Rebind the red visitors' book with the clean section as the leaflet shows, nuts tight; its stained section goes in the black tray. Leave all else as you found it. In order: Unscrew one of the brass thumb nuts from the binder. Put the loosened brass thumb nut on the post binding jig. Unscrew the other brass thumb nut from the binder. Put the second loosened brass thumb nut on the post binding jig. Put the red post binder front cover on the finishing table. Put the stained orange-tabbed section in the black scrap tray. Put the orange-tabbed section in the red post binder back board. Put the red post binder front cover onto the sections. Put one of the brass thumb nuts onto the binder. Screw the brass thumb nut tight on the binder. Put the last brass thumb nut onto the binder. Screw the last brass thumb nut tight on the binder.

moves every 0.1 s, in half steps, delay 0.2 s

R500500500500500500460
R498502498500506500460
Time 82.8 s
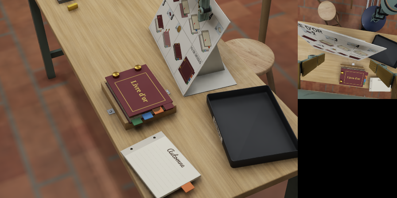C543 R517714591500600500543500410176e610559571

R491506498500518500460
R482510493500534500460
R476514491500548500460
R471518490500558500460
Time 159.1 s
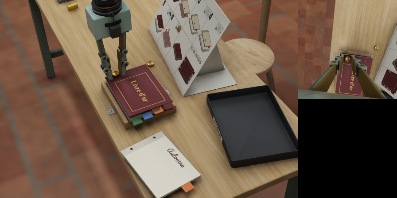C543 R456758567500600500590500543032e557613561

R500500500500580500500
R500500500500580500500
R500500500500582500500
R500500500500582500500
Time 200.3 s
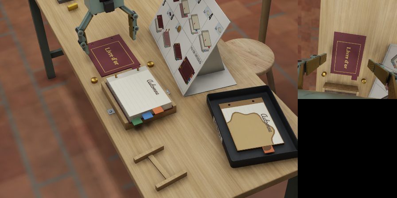C543 R447768614501600499590500543167e550634589

R500504498
hold
hold
R500512500
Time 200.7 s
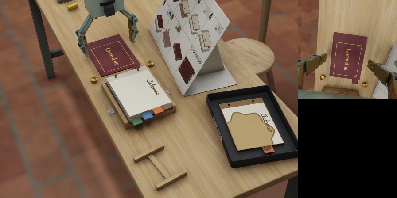C543 R446771615500600499590500543167e550635589

R498524500
R498530500
R500524500
R500516500
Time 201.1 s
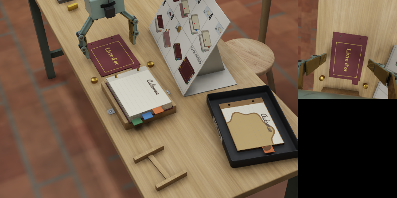C543 R446773615500600500590500543167e549636589

R500512500
hold
hold
hold
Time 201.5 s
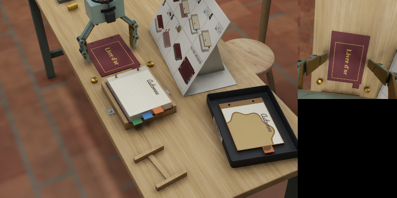C543 R446777615500600500590500543167e548639590

R500500500502500500471
hold
R500500498500500500500
hold
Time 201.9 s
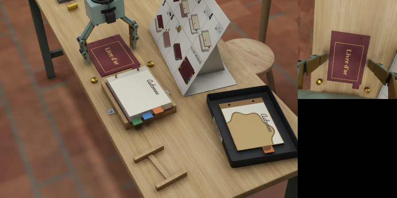C543 R446778615500600500590500543167e548639589

hold
hold
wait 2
R500480500
R500456500
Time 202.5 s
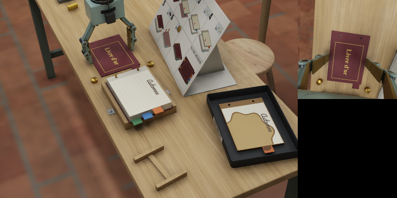C543 R446777615500600500590500543149e548639589

R504422491
R510408480
R518406458
R526416438
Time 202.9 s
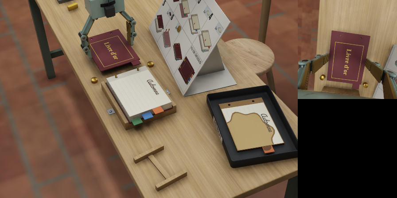C543 R447769614499600500590501543149e551632588

R533434422
R537446411
R542460406
R543470401
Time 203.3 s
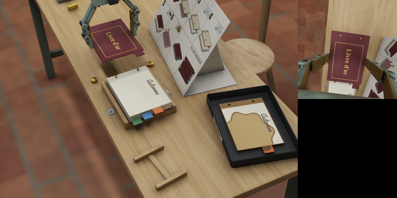C543 R451752604498600501590501543149e558615580

R543482399
R542496397
R542510397
R543522401
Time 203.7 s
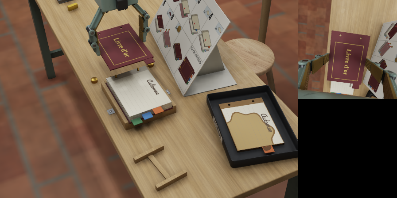C543 R461744581498600501590501543149e565601568

R540532408
R535542419
R525548442
R516548466
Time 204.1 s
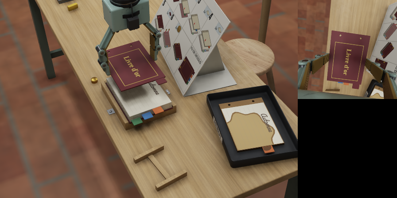C543 R471748559499600501590500543149e568596556

R507536484498500498500
R501522496
R500508500
hold
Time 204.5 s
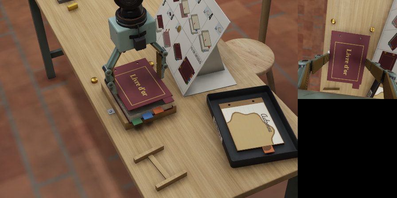C543 R475758550500600501590499543149e566599551

hold
R500500500
R500504500
R500510500
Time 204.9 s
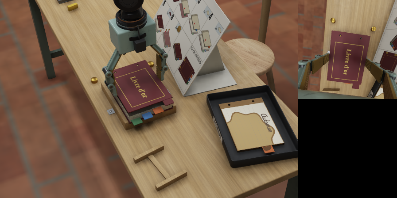C543 R475759550500600501590500543149e565599551

R500512500
R500510500
R500510500
R500510500
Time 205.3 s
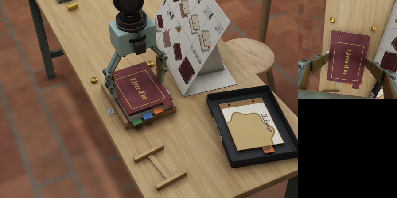C543 R475761550500600501590499543149e565600551

R500510500
R500506500
hold
hold
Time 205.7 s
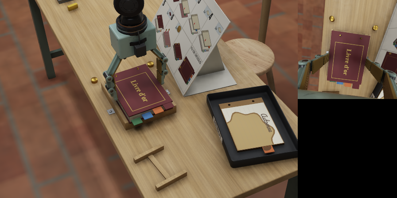C543 R475764550500600501590500543149e564602551

R500500500
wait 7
R500500500500500500513
hold
hold
hold
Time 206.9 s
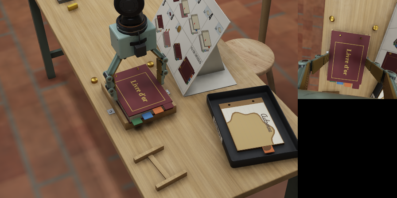C543 R475764550500600500590500543152e564602551

R500498500
R500484500
R500468500
R500462500
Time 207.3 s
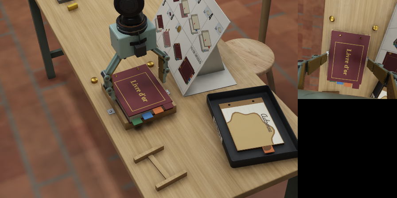C543 R475763550500600500590500543162e564602551

R500470500
R500484500
hold
hold
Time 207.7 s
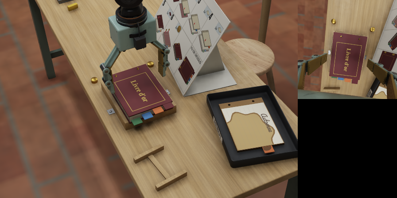C543 R475756550500600500590500543162e567598551

R503494516502500500460
R507488535500500500460
R510480559500500500460
R514478577500500500460
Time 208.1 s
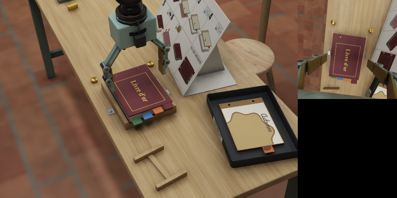C543 R475755552500600501590499543159e567597552

R518476588500500500460
R519478594500500500460
R517486594500500498460
R517496592500500498460
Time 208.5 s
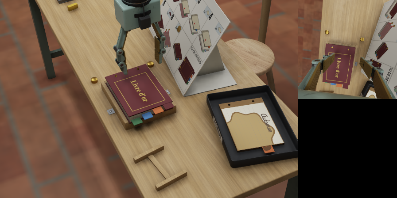C543 R478751567499600501590500543109e571593561

R516516587500500498462
R515534574502500500500
R512554559
R509562543
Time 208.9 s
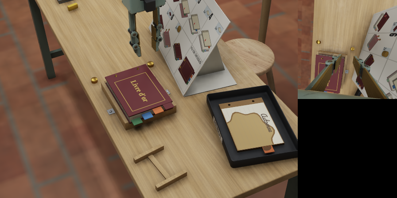C543 R482751589500600499590501543045e573592573

R505558525
R503548514
R501530504
R500518500
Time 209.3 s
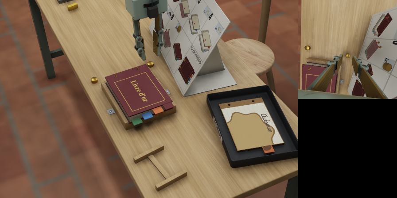C543 R483764598500600499590500543043e569599580

R500508498
R500502500
hold
hold
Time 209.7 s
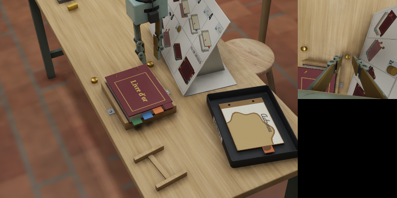C543 R483767598500600500590500543043e567601580

R500510500500498500500
R502522500
R500526500
R500522500
R500516500
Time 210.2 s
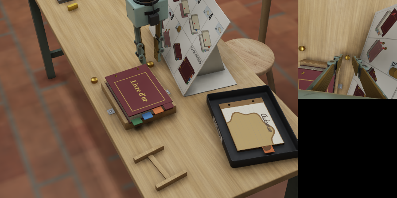C543 R484770598500600500590500544043e566602580

R500514500
hold
hold
hold
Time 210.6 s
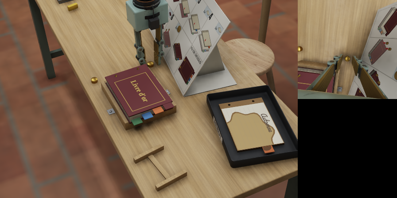C543 R484773598500600500590500544043e564605581

R500500500500500500467
hold
hold
hold
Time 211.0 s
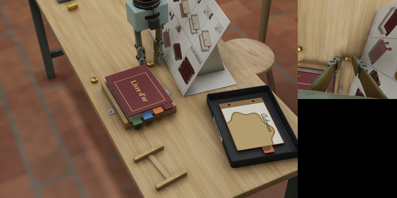C543 R484774598500600500590500544036e564605581

hold
hold
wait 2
R500478500
R500454500
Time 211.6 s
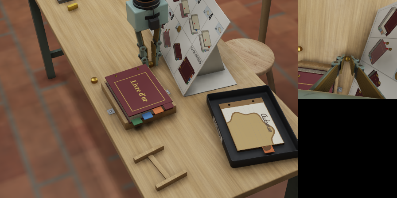C543 R483774598500600500590500544022e564605581

R501424496500496500500
R495408487500488500500
R490408469500470498500
R484424452499452496500
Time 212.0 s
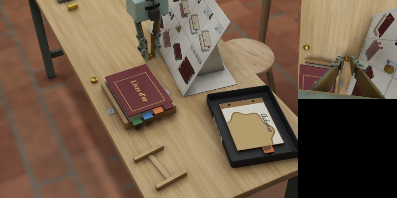C543 R483762597499600500589501546022e569599580

R479450439499440496500
R478468433500436498500
R479482437500440500500
R482492444498448500500
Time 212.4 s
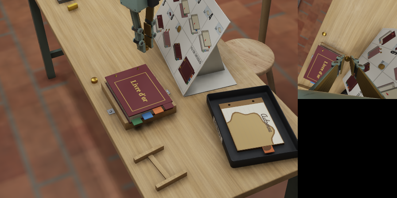C543 R481747588500600500570500571022e573591573

R488504460498460500500
R490516473498472500500
R495520487498486500500
R499516494
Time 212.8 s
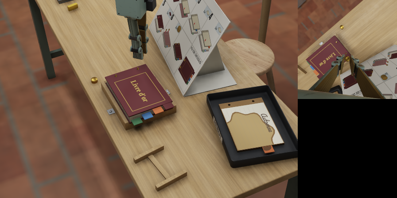C543 R477746576500600501534499594022e572592566

hold
hold
hold
R500500500
